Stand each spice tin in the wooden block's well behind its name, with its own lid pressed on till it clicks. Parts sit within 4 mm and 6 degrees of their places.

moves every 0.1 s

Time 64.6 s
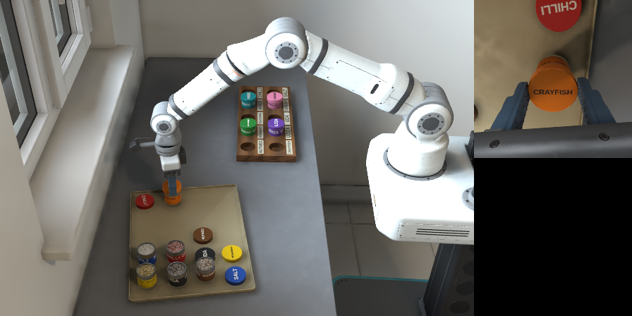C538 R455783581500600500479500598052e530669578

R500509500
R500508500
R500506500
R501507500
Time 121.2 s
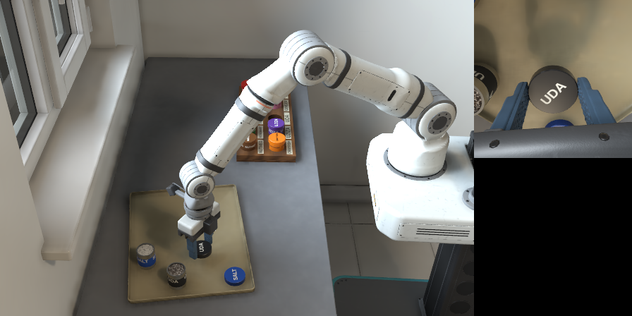C538 R477785524500600500559500581052e538661546

R475467468
R471479463
R474490466
R480496474500500501500
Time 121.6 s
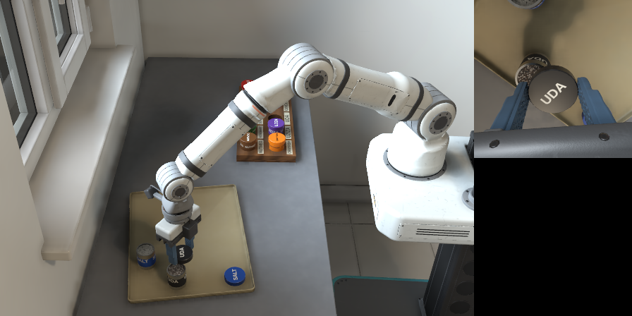C538 R467777511501600500559499581052e538666540

R487499484
R493500491
R497500496
hold
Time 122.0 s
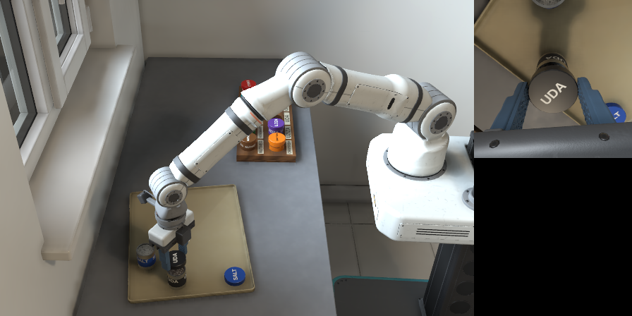C538 R463777506500600500559500581052e536670538

hold
hold
R500508500
R500515500
R500517500
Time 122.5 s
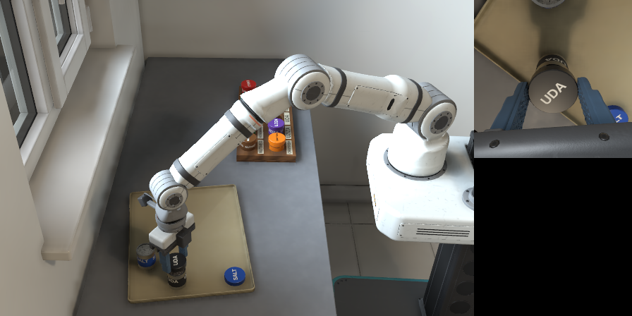C538 R463780506500600500559500581052e536672538

R500513500
R501510500
R500508500
R500508500
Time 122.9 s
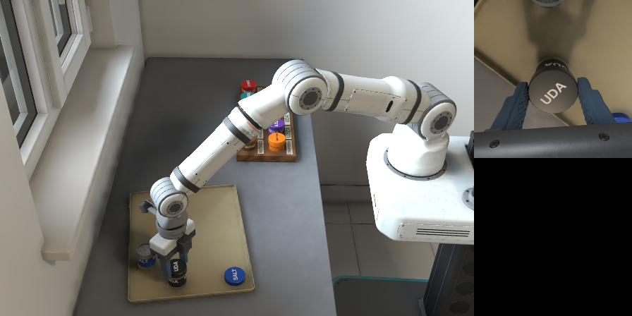C538 R463784506500600500559500581052e534675537

R500507500
R500507500
R501509500
hold
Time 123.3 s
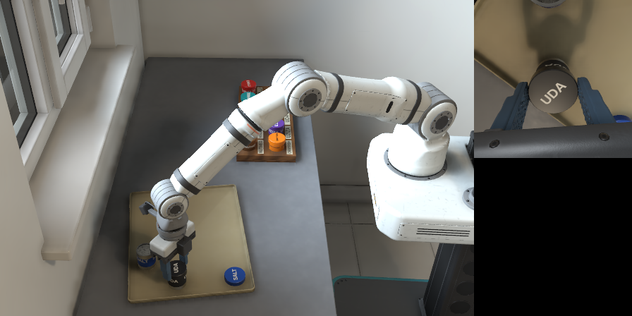C538 R463785506499600500559500581052e534675537

hold
hold
R501496502
R502482505
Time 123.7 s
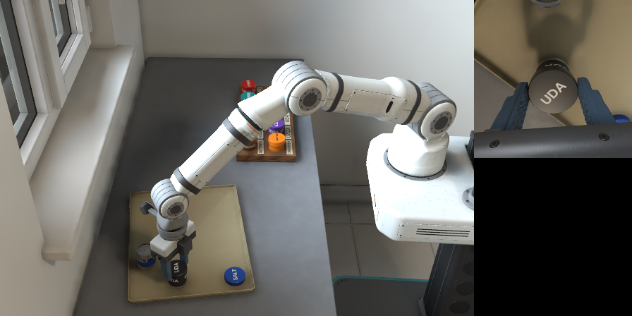C538 R464785506500600500559500581052e534675537

R505464513
R510454523
R514459535500501500500
R517469544
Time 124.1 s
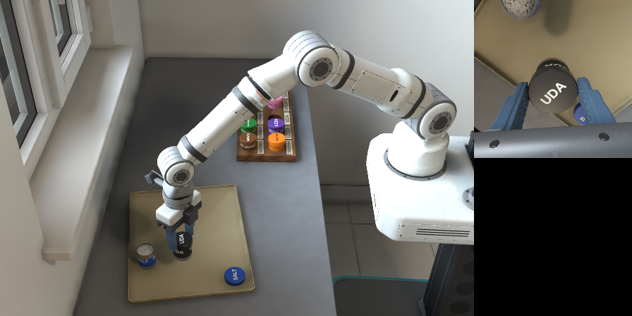C538 R467770515499600500559501580052e540660543

R520478550500502499500
R521484553
R522491554
R522496555500501500500
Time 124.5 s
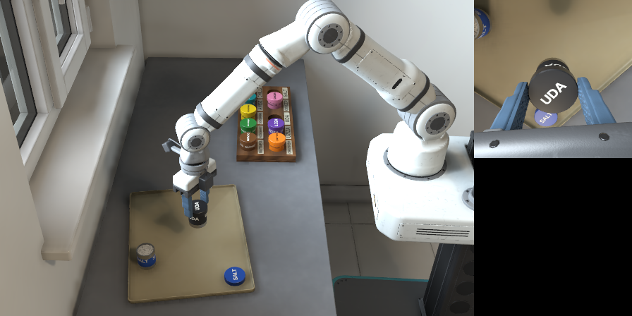C538 R477763540500600499561501579052e547647555

R522498555
R522499555501502499500
R522499554
R522500554
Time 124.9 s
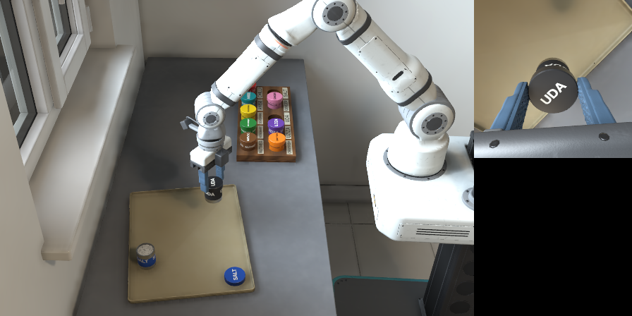C538 R485763560500600500562500578052e552640567

R522499555500501500500
R522499555
R521499555500502500500
R522500554
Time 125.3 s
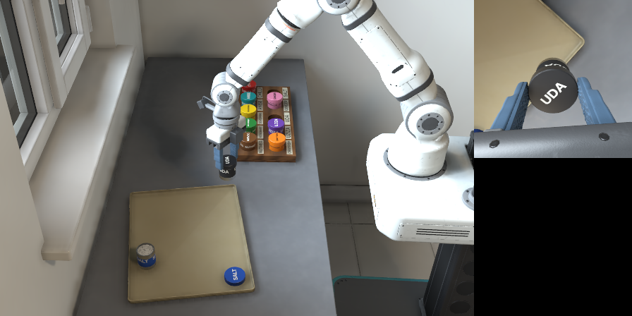C538 R494763583500600499564501577052e557636579

R522500554
R522500554501501500500
R521499555
R521499555501502500500
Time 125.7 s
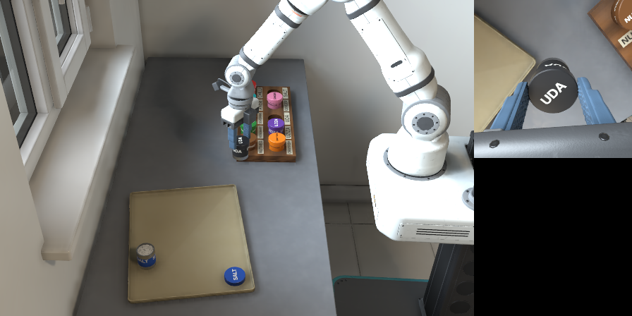C538 R504763609499600500565501576052e561633590

R522500555
R522500554500501499500
R521499554500501499500
R521499555
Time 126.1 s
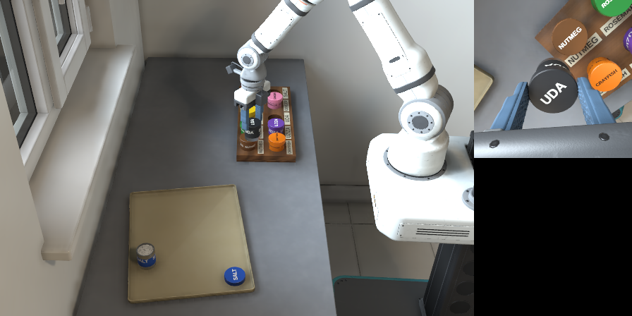C538 R513762632500600499566501575052e566633602

R521500555501502500500
R521500555
R521501555
R522503554500501500500
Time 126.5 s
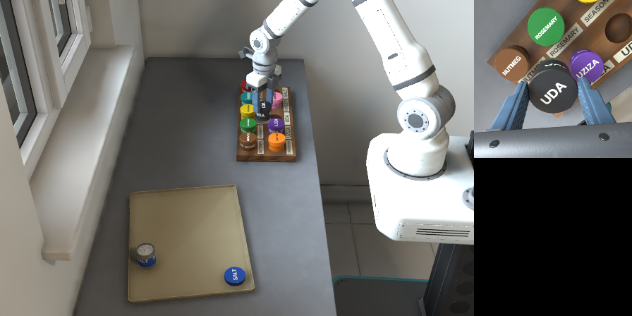C538 R522763655500600500568500574052e570636613

R521506554500502500500
R520509553
R518515546
R515520537501501500500
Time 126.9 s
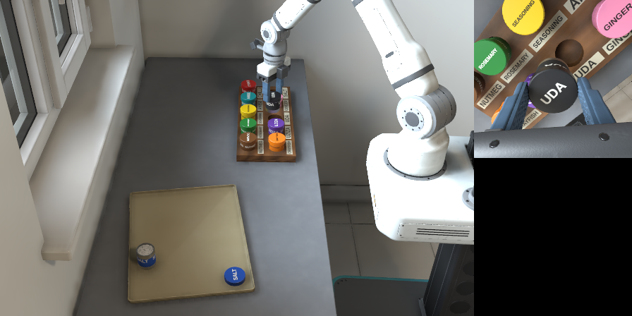C538 R530768675500600499569501573052e573641626

R509520524
R504517512501501500500
R501511503
R500505500
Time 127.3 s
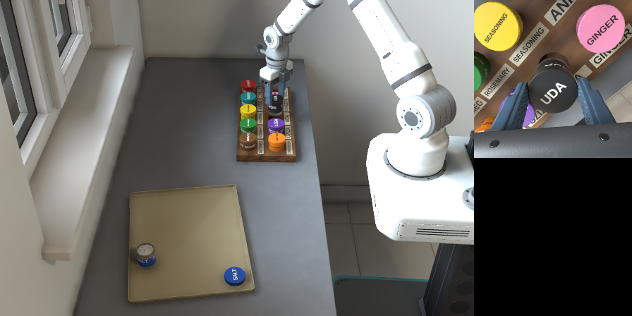C538 R532774680500600500570500572052e572647632

R500501500
hold
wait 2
R501506500
R501512500
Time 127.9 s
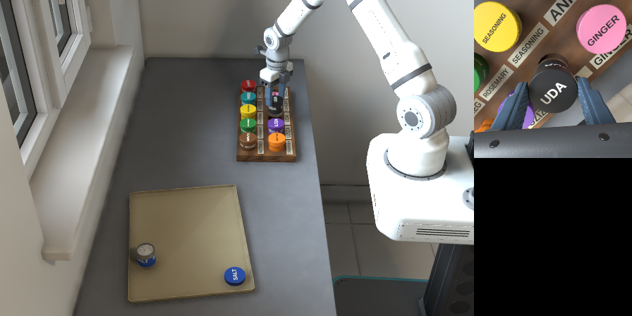C538 R532775680500600500570500572052e572647632

R501514500
R501512500
R501512500
R500512500
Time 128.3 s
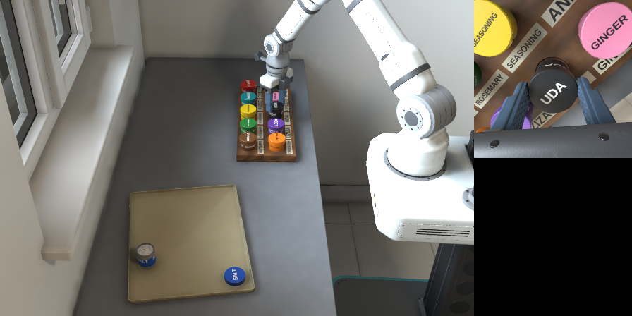C538 R533782680500600500570500572052e570651635

R500511500
R500508500
R500504500
hold
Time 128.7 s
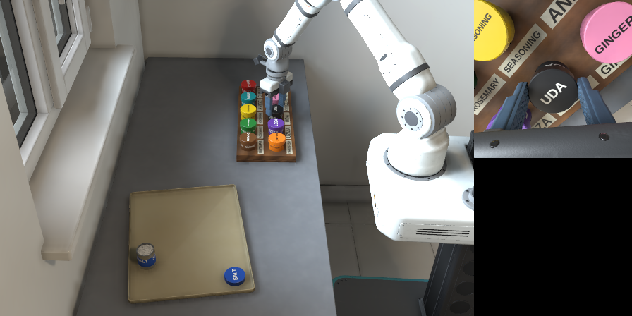C538 R533785680500600500570500572052e569653636

hold
R500500500500500500514
hold
hold
R500499500
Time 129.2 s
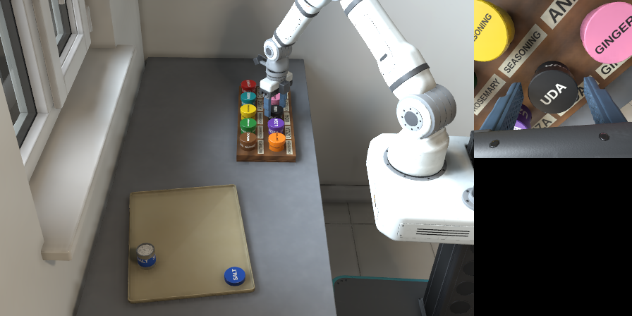C538 R533785680500600500570500572066e569653636

hold
hold
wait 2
R500488500500500500495
R500476498
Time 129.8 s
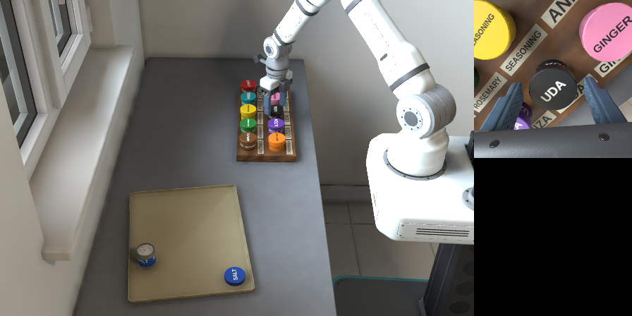C538 R533781681500600500570500572065e570652635

R498473489
R496479477
R492489462499499500500
R491496450499498500500
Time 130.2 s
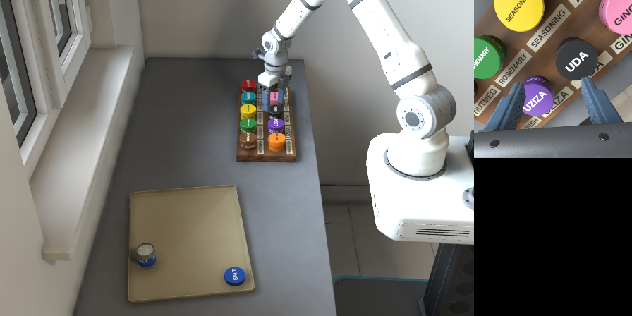C538 R530774669500600500569500572061e571644628

R490499443500498500500
R489499442500498500500
R489500442500498500500
R489500443500498500500
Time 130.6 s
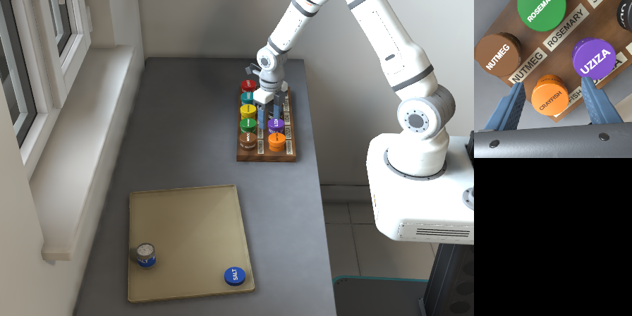C538 R526774644500600501567500574061e567638615

R489500442499498500500
R489499442499498500500
R489500443499498500500
R489500443499498500500
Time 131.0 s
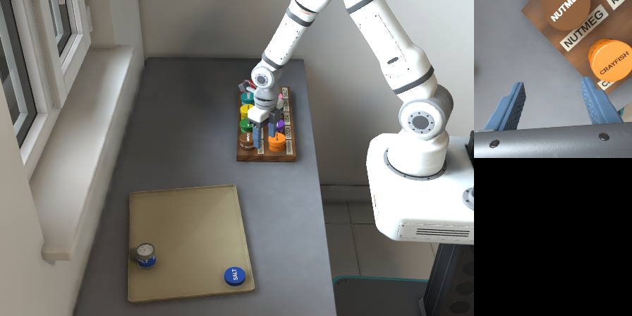C538 R521774620500600500565500576061e564635602

R489500442500498500500
R489500442500498500500
R489499442499498500500
R488499443499498500500
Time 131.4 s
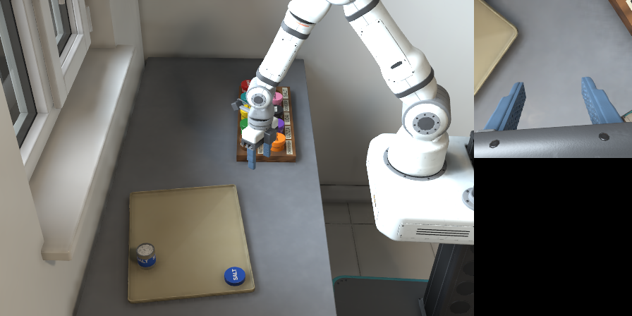C538 R516774596500600500563500578061e560634588

R488500443499498500500
R488500442499498500500
R489500442499498500500
R489500443500498501500
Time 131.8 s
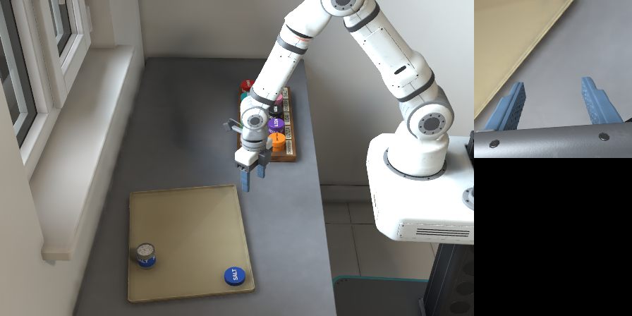C538 R512774572500600500560499580061e558635574

R488500443500498501500
R487500442499498500500
R488500442499498500500
R489500442499498500500
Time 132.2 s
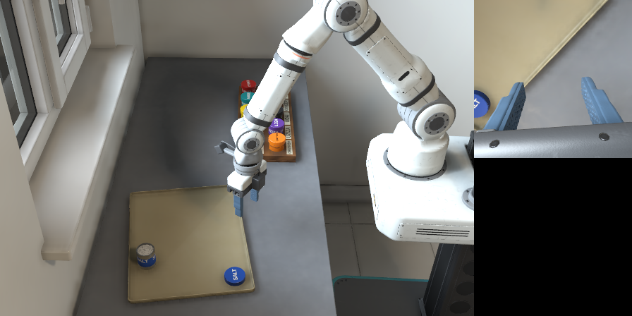C538 R507774547500600501558500581061e556637561

R489502443499498500500
R488505443499498500500
R488510444500498500500
R489516446500498500500
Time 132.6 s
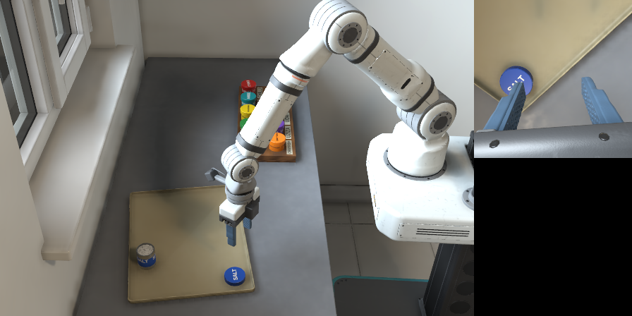C538 R502777524500600501556499583061e554643547

R491524455499498500500
R493530466499498500500
R496527480
R498521491499499501500
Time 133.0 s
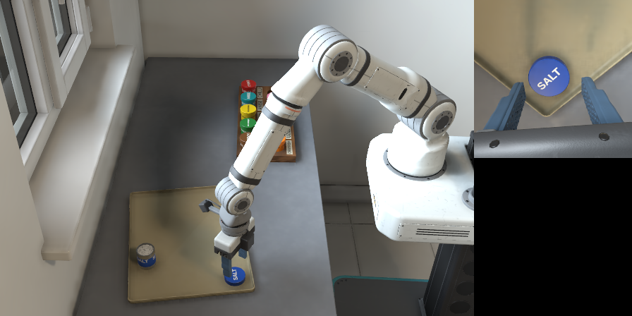C538 R500788511501600500554499584061e548654537

R499512498499499501500
R500506500
hold
hold
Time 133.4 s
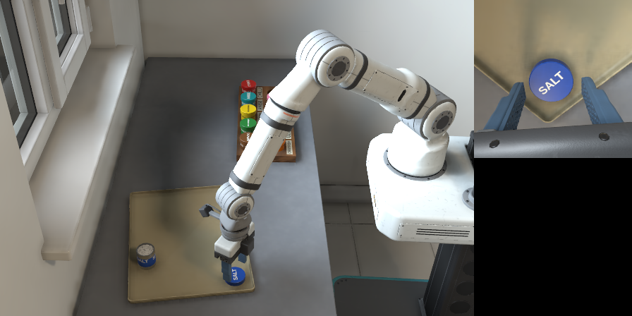C538 R499791511500600500553500585061e547656536

hold
R500507500500500500505
R499513499
R499514499
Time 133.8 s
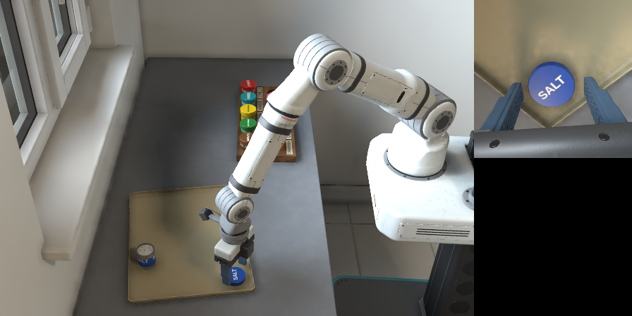C538 R499794511500600500553500585066e545658535

R500510499500500500460
R501506500500500500460
R500503500500500500460
R500500500500500500460
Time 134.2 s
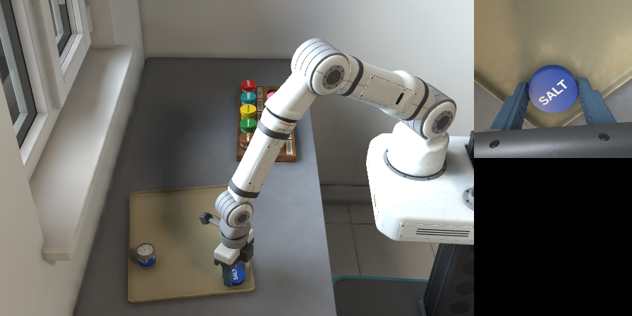C538 R499796510500600500553500585053e544660534

R500500500500500500490
R500500500500500500490
R500500500500500500490
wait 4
R498488500
R493475501
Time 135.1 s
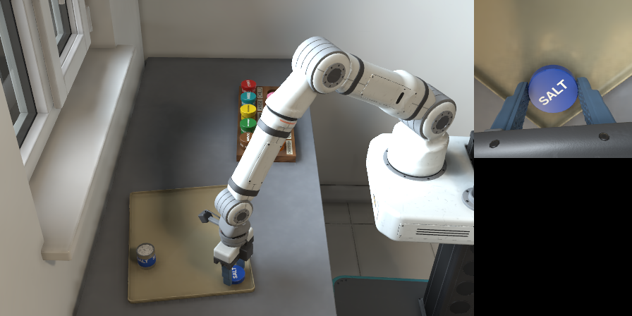C538 R499793510500600500553500585052e545659535

R481465505
R468465508
R455471510
R448479511
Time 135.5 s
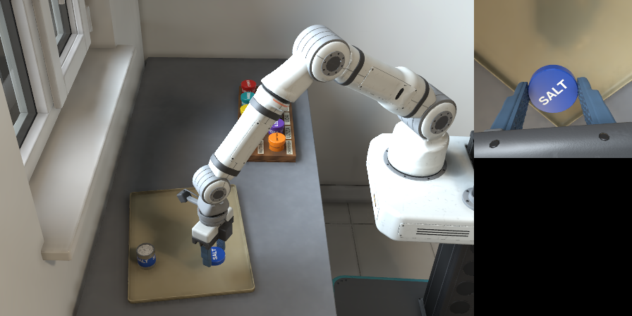C538 R484780514500600500553500585052e545655540

R445487512
R443492513
R443496513
R444499512
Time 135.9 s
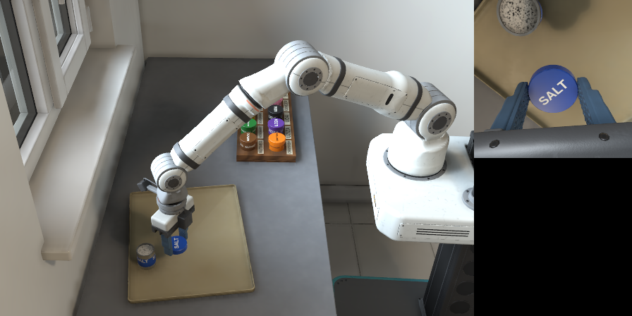C538 R463777519501600500553500585052e536667544

R451500511
R459500509
R471500506
R481500504
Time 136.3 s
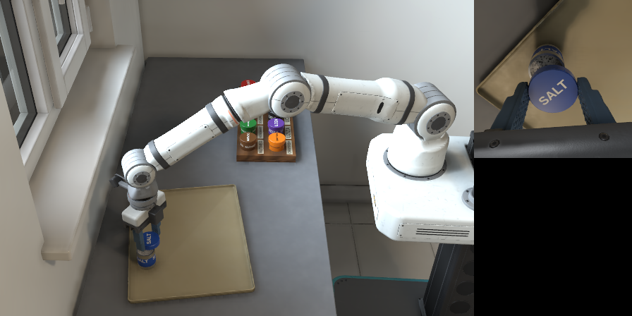C538 R445777523501600500553500585052e528683547

R491500502
hold
hold
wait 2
R499507499
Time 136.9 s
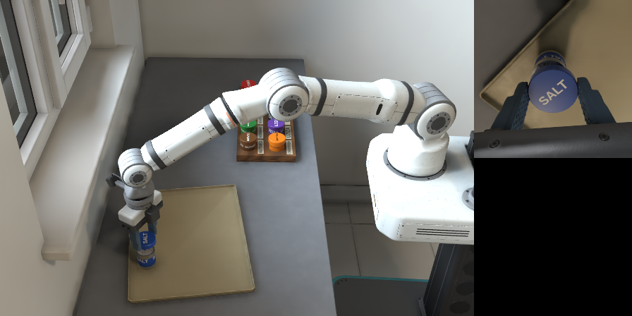C538 R444777523500600500553500585052e527685547

R498515498
R498517498
R499513499
R500509500
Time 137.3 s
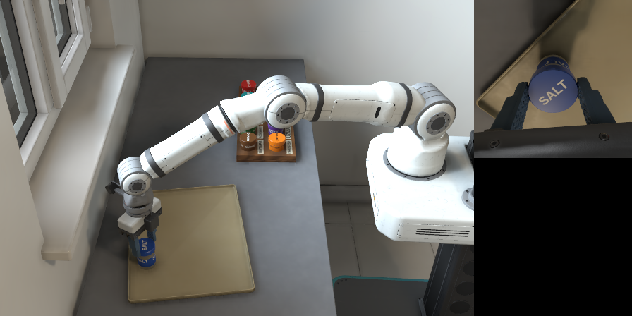C538 R443783522500600500553500585052e526690547

R501509501
R500508500
R500507500
R500508500
